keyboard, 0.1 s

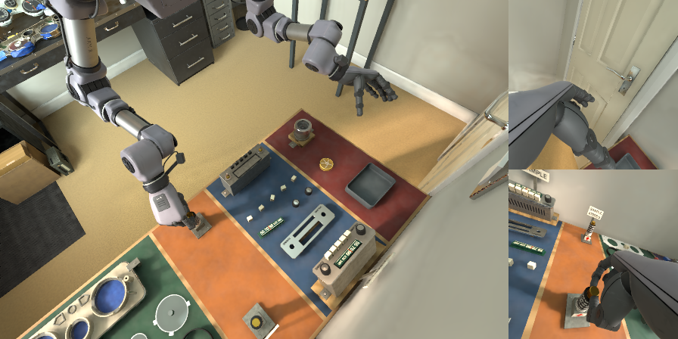R -235 689 242, 17 98 4, 31 -2 -95, 5, tips 12 31 107, 22 57 108, 5 45 62, -12 43 56, -28 40 51. L 316 587 540, 38 58 -72, -89 1 -46, 96, tips 15 12 123, 26 -105 124, 5 -106 125, -16 -106 122, -40 -102 103. Base. Camera 778, -7 87 49, 100 8 0

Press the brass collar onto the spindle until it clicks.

R> r4 s1 x5
